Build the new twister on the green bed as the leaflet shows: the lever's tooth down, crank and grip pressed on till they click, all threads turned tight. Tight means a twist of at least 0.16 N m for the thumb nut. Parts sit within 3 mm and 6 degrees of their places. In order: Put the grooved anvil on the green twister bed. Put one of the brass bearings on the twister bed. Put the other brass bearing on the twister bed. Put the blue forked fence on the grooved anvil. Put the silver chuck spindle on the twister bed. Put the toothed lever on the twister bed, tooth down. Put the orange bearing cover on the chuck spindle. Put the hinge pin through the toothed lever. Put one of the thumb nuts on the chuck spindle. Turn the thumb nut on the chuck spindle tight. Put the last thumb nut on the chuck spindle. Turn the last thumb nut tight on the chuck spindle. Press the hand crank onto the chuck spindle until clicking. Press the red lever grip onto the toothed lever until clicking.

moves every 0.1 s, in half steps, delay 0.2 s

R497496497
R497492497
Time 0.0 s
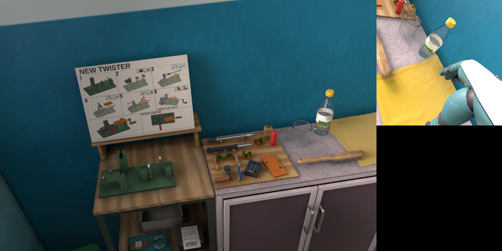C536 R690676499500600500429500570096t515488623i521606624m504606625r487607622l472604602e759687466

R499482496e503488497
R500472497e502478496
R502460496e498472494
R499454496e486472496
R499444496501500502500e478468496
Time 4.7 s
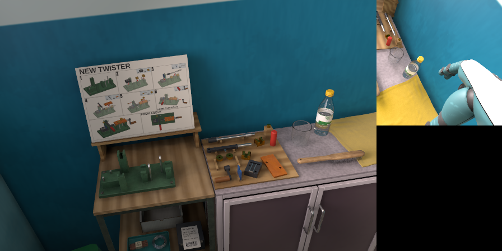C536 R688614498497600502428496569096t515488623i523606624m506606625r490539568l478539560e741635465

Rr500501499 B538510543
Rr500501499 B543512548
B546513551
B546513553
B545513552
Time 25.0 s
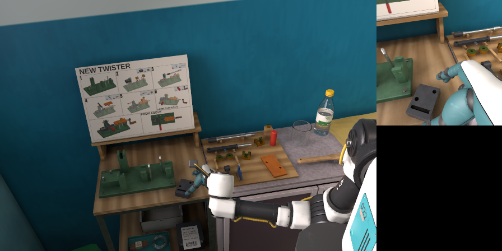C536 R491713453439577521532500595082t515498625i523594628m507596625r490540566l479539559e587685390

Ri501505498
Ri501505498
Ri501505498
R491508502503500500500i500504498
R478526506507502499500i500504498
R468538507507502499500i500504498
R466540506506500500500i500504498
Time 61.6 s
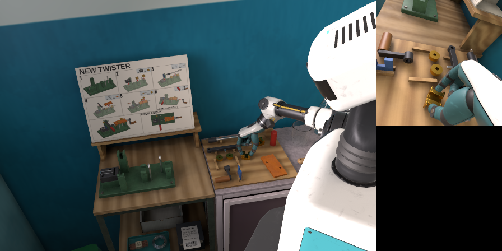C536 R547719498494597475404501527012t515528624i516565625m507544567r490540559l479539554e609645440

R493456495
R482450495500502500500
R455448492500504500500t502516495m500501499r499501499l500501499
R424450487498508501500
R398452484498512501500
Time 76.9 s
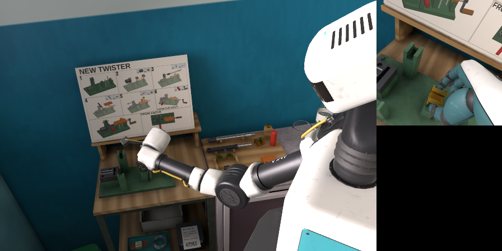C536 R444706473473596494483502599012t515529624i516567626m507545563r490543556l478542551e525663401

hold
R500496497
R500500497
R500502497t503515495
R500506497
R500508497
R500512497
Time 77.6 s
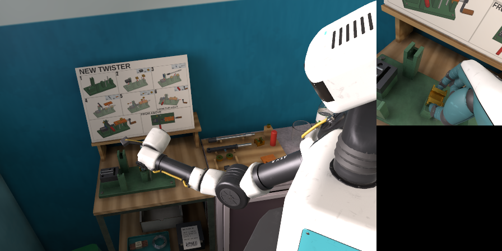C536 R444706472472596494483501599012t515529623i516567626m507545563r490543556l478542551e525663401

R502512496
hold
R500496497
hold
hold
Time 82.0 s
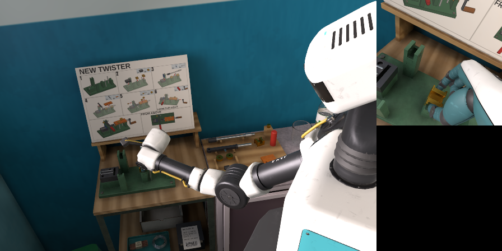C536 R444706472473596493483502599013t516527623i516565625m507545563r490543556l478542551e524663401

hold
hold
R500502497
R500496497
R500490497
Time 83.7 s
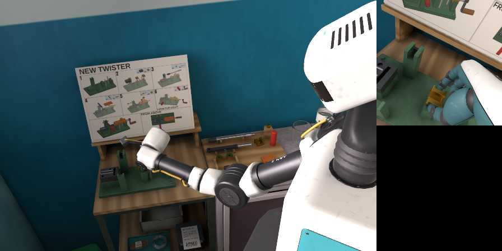C536 R444706472473596493483502599013t516527623i516565625m507545563r490543556l478542551e524663401

R502512499t500517496
hold
hold
hold
hold
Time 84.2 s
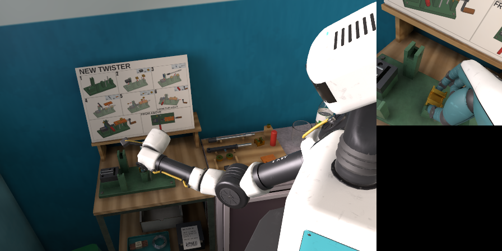C536 R444706472472596494483501599014t516526624i516564625m507545563r490543556l478542551e524663401

R502510496
R502514496
R502518496
R503520497t502519495i501488496
hold
hold
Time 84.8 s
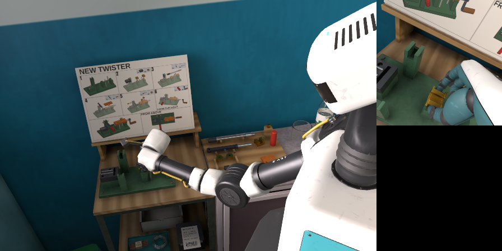C536 R444706473472596494483501599014t515525624i516564625m507545563r490543556l478542551e524663401

R502518499499502498500
R503512500499506498500
R503508500
R502506499500504497500
R505504496500498497500
R503502492499490498500
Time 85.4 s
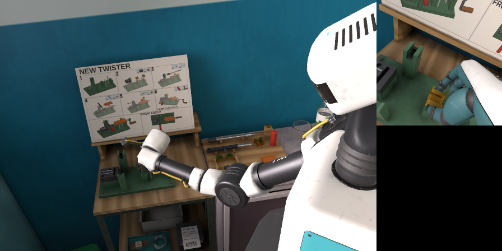C536 R444706473472596494485502599014t515525624i516563624m507545563r490543556l478542551e524662401

R502500493499488498500
R500500494
R502500499
R506500500
R505500503
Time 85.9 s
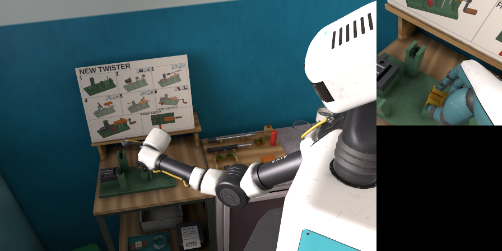C536 R444706472473596493480502598013t516526624i515565625m507545563r490543556l478542551e525663401

R503500503
R498500501
R497500497500504500500
R498500491500508500500
R502500487500512500500
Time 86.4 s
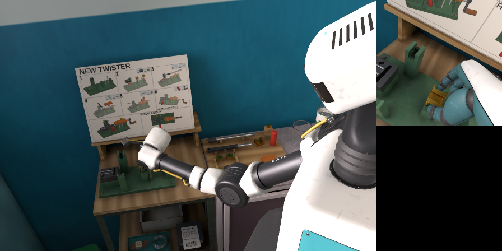C536 R444706473473596493480502598013t516526624i515565625m507545563r490543556l478542551e525663402

R505500490
R506500495
R504498499
R503498500500496500500
R500500500500494500500
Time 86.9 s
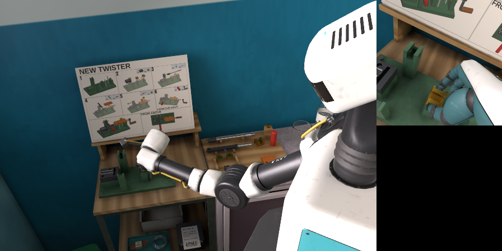C536 R444706472472596495486501599013t515527624i515565625m507545563r490543556l478542551e524663400

hold
hold
Rt500518494i502485496
R500502497
R502506499
R502510499
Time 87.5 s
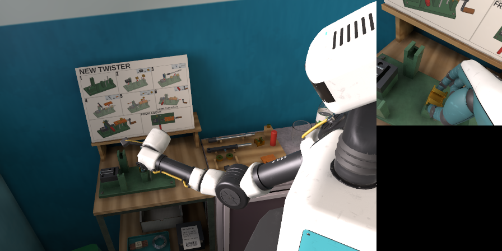C536 R444706472472596494483501599013t515527624i515565625m507545563r490543556l478542551e525663401

R502512499
hold
hold
R502504499
R502498499
R500494497
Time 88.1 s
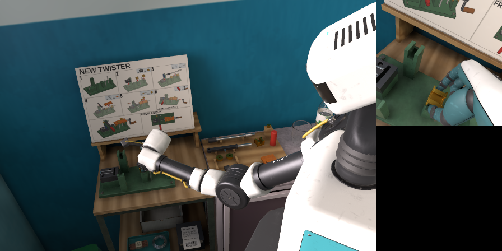C536 R444706472472596494483501599013t515526624i515564625m507545563r490543556l478542551e525663401

R500490497
R500490497
hold
hold
hold
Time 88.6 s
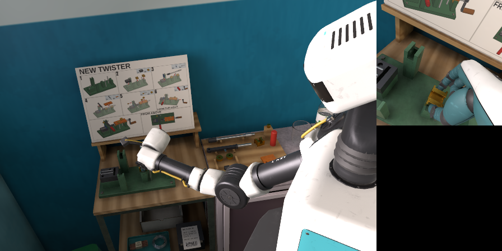C536 R444706472472596494483502599013t515527623i515566625m507545563r490543556l478542551e525663401

hold
R503490497
R502486499499500498500
R502484499492498499500
R499486498484496500500
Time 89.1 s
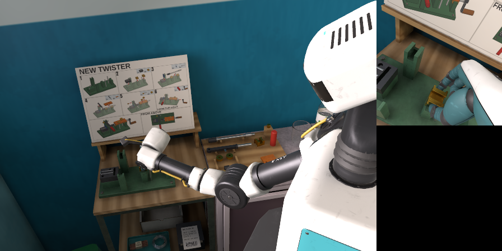C536 R444705472472596494483502599012t515528623i515566625m507545563r490543556l478542551e525663401

R500490500479496500500
R500490500479496500500
R500494497486498499500t502516496
R500498497
hold
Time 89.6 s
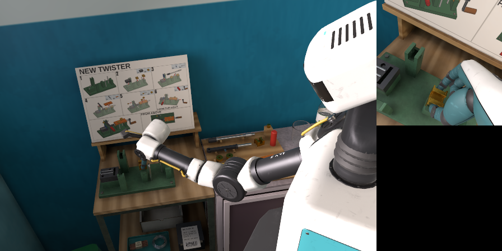C536 R444703472473594479481516597012t514528623i515566625m507545563r490543556l478542551e523659406

hold
hold
R503496497501502502500
R502500496503504503500
R502502496501504504500
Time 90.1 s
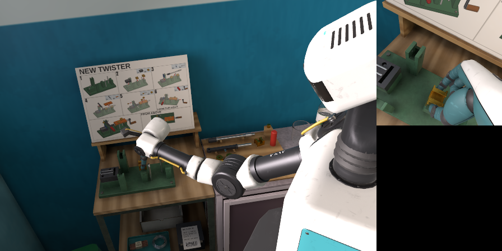C536 R444704472473594478481517597012t514528624i515566625m507545563r490543556l478542551e523659406

R500502497
R502500499500502500500
R500500497
R502500496
R502500496
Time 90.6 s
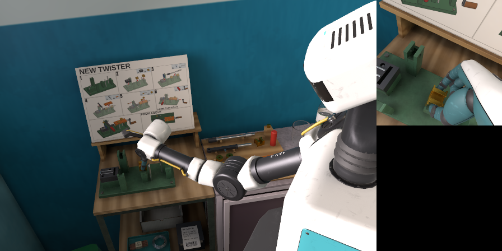C536 R444705472471594480483516597012t514528624i515566625m507545563r490543556l478542551e524660405

R500500497
R500502497
R500496497
hold
hold
hold
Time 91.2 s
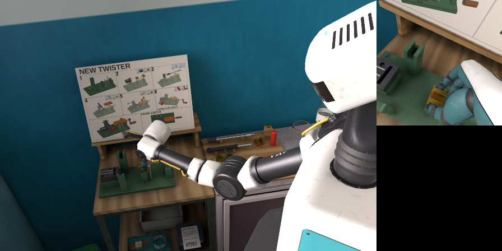C536 R444706472471594480483516597012t514528624i515566625m507545563r490543556l478542551e523660405

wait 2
Rt501512497i502487497
Rt501504499i501496499
Rt500499500i500501500
Rt500497500i500503500
Rt500497500i500503500
hold
Ri500502500
Ri500502500
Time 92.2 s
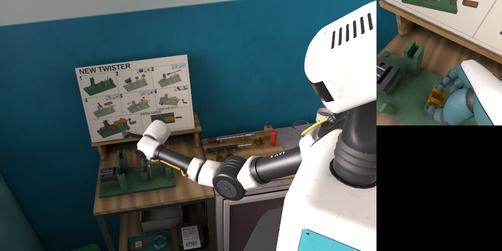C536 R443705472471594480483516597017t514525624i515569625m507545563r490543556l478542551e523660405

hold
hold
hold
R500494500492500494500t500497500i499505500m500499505r500499502l500499501
R500494503485500489500i500505500m500500506r500498506l501498505
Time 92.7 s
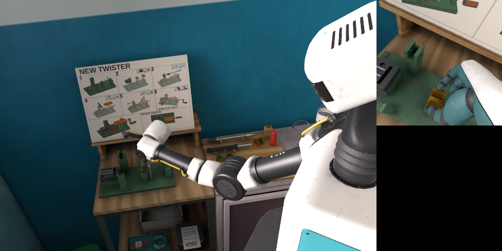C536 R443705472471594480483516597018t514524624i515570625m507545563r490543556l478542551e523660405

R501494507480500486500m500500506r500499504l500499504
R500496506480500486500i500501500m500500506r500497504l500499503
R500492503486500491500t501499501i500499500r500498504l501498503
R502494499i500498500m500499504l501499503
hold
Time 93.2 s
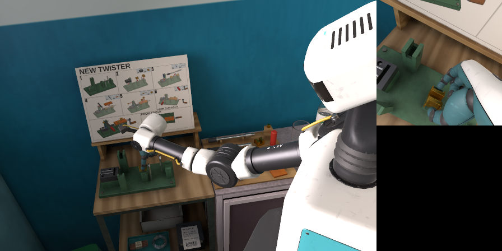C536 R444705473479593468485529595023t514522624i515575625m507544570r490541561l478540555e518650411

Rr500500502l500500501
Rr500501501l500500501
Rt500506500i500495500r500501502l500500502
Rr500501501
Ri500495500
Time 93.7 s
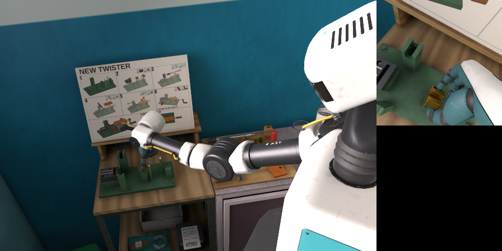C536 R444705473481592466485531594022t515521625i515573625m507543574r490539565l478538558e517648412

Rt500505500i500499500
Rt500505500i500500499
Rt500505500i500501500
Rt500502499i501496499l501500499
Rt500506498i501489499m500500498r500500498l501501498
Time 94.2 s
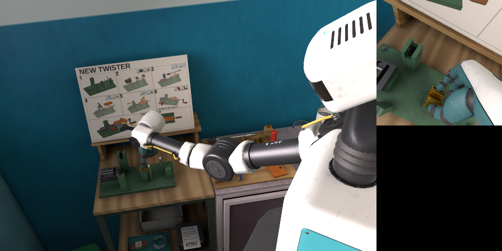C536 R444705473481592466485531594013t515528625i515571625m507543574r490540566l478539560e517648412

Rt501512496i502484497m500500497r500500497l501500497
Rt501516495i502480495m500500497r500500497l501500497
Rm500500497r500500497
Rt501516495m500500497r500500497l501500497
Rm500500497r500500497
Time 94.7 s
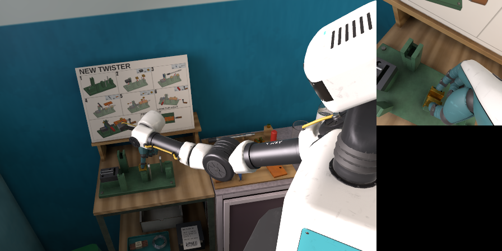C536 R444705474481592466485531594011t516531624i515570626m507543571r490540563l479539557e517648412

Ri503480494m500500497r500500497l500500498
Rm500500497r500500497l500500498
hold
R502496493506500500500t501515495m500500497r500501498l500501498
R502494490517500504500
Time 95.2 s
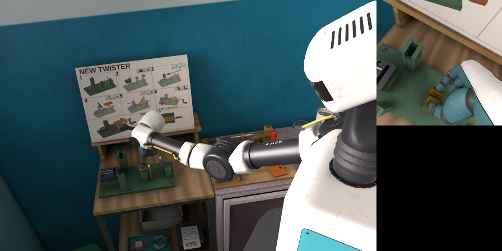C536 R444705473481592466485531594011t516531624i515570626m507543566r490540559l479539553e517648412

R504492486525500507500
R504492486532500509500i502482495m500501499r499501499l500501499
R504492486532500509500
R504494486532500509500
R502496487528500507500m500501499r500502499l500501500
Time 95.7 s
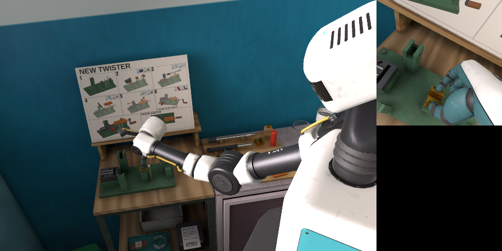C536 R444704472477595480484517597010t516531624i515568625m507544564r490541557l479540552e521657406

hold
hold
hold
R500492497504500502500
R502488496508500503500
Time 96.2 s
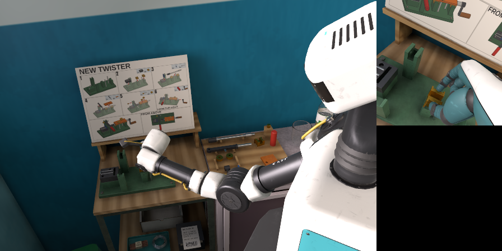C536 R444704471473596497484498599011t516531624i515569625m507545562r490543556l478542551e525664399

R500486494514498507500
R500488494518498508500
R500492494517498507500
R502498496511500504500
Rt500504500i500498500
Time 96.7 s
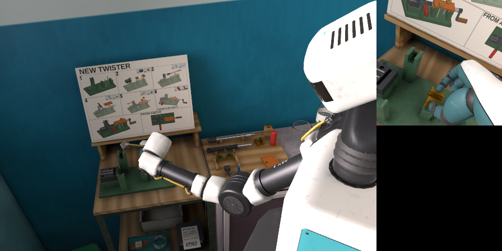C536 R444703471469595505483490598008t516532623i515566625m507545562r490543556l478542551e527667396

Rt499487504i498510504m500499504r500499503l501499502
Rt499490503i499509503m499498512r500497510l501497508
Rt500496501i500503501m499499509r500498508l501498507
Rt500505499i501494499m500500504r500499503l500499503
Rt500507499i500493499m500501498r500501498l500501498
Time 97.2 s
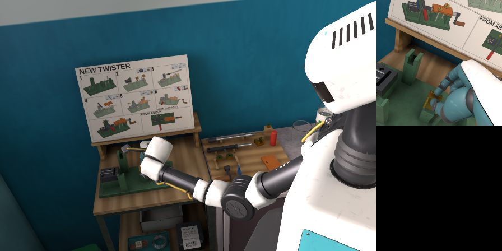C536 R444703471468594509484485598003t516535623i516561625m507543567r490541560l479540554e528668395

Rt500506499i500494499m500500497r500500497
Rt500505499m500500497r500500497l500501498
Rt500502500i500499500r500500498
R500490497t500501500r500501500
R500476497t500499500m500500501r500500501l500500501
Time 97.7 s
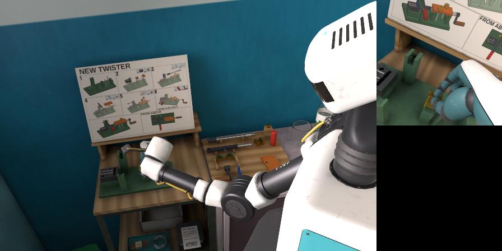C536 R444703471468594509484485598000t516540622i517554623m506544569r490541561l478540555e528668395

R503454500500498500500t500498500i500502500
R510434502497490500500t500488501i499511501m500500502r500500502
R521418508496480498500t500482501i499518501m500500502r500500502l501499502
R532406512493468498500t500483501i499516501m500500502r500499503l501499503
R539404514494460500500i499510501m500500502r500500502
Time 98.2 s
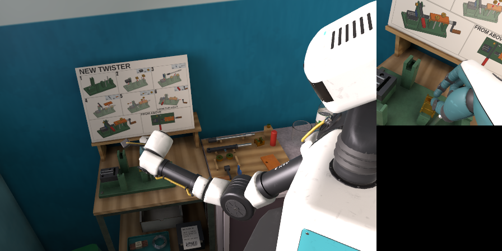C536 R445694472468594507480486597003t516534623i516560624m506544570r490541562l478540556e528668396

R536416511496460498500m500500502r500500502l500500502
R528438507499466498500t500498500m500500503
R514464501i500501500
R506486498r500500501
hold
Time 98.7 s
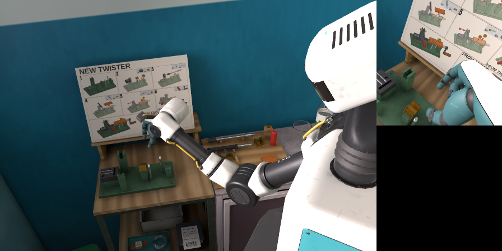C536 R453676474469595495454489588024t515520624i515574625m506543573r490541565l479539559e533667406

R500496497500500500500
hold
B502500504
B510499516
B521498532
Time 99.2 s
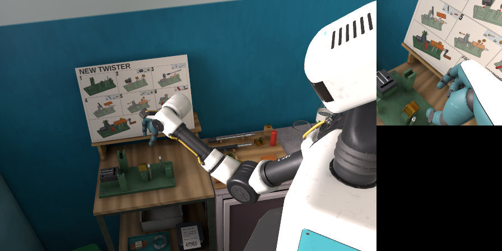C536 R453674474469595494451490587025t515520624i515575625m506544574r490541566l479539560e533667407

B529498544
B531498547
B528498542
B519498529
B508500512
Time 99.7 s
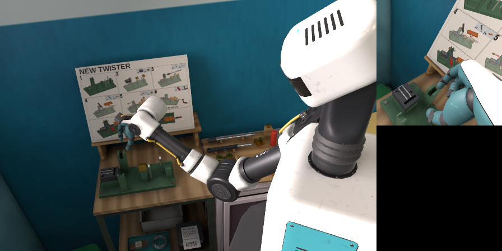C536 R428675468470595490441490580025t515520624i515575625m506544574r490541566l479539560e516666410

hold
hold
hold
hold
hold
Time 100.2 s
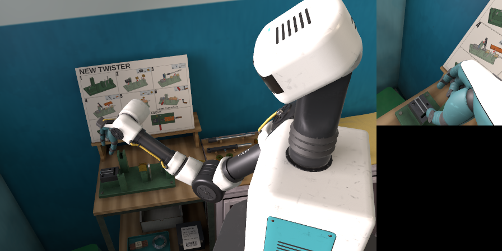C536 R419674463470595489437489577025t515520624i515575625m506544574r490541566l479539560e509667411

hold
hold
hold
hold
hold
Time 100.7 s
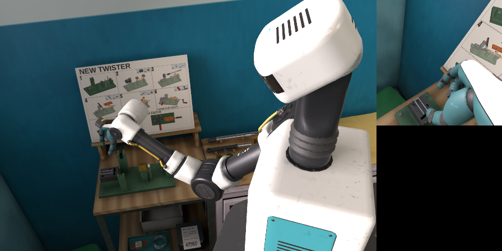C536 R417675464470595489437490577025t515520624i515575625m506544574r490541566l479539560e508667411

R511510512496478490500
R521522527494456481500
R533528540493442477500
R537528539491440481500
R542528535490438485500
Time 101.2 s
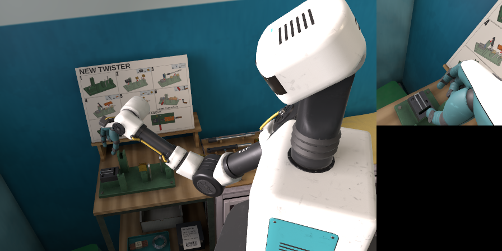C536 R420677466478596483427495568025t515520624i515575625m506544574r490541566l479539560e509665417

R546530531486438491500
R551532530486438496500
R555534529484440503500
R557538525485444510500
R557542519486452515500
